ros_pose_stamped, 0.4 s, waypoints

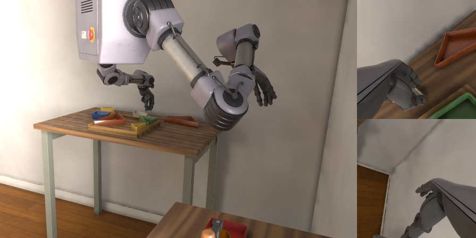R 392 -298 303, -4 -24 -97, 100 2 -5, 96, tips 15 -12 123, 26 105 124, 5 106 125, -16 106 122, -40 102 103. L 492 664 88, -9 -5 -99, -82 -56 10, 26, tips 15 -26 124, 22 -68 125, 5 -67 125, -11 -40 66, -27 -37 59. Base. Camera -405 -1057 489, 53 81 -23, 84 -54 5
right_pose: {position: {x: 0.3924, y: -0.2979, z: 0.3027}, orientation: {x: 0.692, y: 0.712, z: -0.099, w: 0.069}}
right_gripper: {position: 0.0960}
right_thumb: {thumb_x: 0.0150, thumb_y: -0.0121, thumb_z: 0.1231}
right_index: {index_x: 0.0259, index_y: 0.1054, index_z: 0.1244}
right_middle: {middle_x: 0.0050, middle_y: 0.1063, middle_z: 0.1253}
right_ring: {ring_x: -0.0161, ring_y: 0.1062, ring_z: 0.1217}
right_little: {little_x: -0.0397, little_y: 0.1020, little_z: 0.1032}
left_pose: {position: {x: 0.4917, y: 0.6642, z: 0.0884}, orientation: {x: 0.884, y: -0.465, z: -0.025, w: 0.044}}
left_gripper: {position: 0.0261}
left_thumb: {thumb_x: 0.0150, thumb_y: -0.0263, thumb_z: 0.1243}
left_index: {index_x: 0.0223, index_y: -0.0677, index_z: 0.1252}
left_middle: {middle_x: 0.0050, middle_y: -0.0671, middle_z: 0.1254}
left_ring: {ring_x: -0.0113, ring_y: -0.0403, ring_z: 0.0656}
left_little: {little_x: -0.0270, little_y: -0.0373, little_z: 0.0594}
base: {forward: 0.0000, left: 0.0000, turn_left: 0.000}

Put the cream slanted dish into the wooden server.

right_pose: {position: {x: 0.3913, y: -0.2970, z: 0.3021}, orientation: {x: 0.692, y: 0.712, z: -0.099, w: 0.069}}
left_pose: {position: {x: 0.4902, y: 0.6655, z: 0.0885}, orientation: {x: 0.884, y: -0.465, z: -0.025, w: 0.044}}
left_gripper: {position: 0.0266}
left_thumb: {thumb_x: 0.0149, thumb_y: -0.0261, thumb_z: 0.1241}
left_index: {index_x: 0.0220, index_y: -0.0676, index_z: 0.1251}
left_middle: {middle_x: 0.0050, middle_y: -0.0666, middle_z: 0.1256}
left_ring: {ring_x: -0.0115, ring_y: -0.0402, ring_z: 0.0654}
left_little: {little_x: -0.0272, little_y: -0.0372, little_z: 0.0595}
base: {forward: -0.0436, left: 0.0571, turn_left: -0.072}
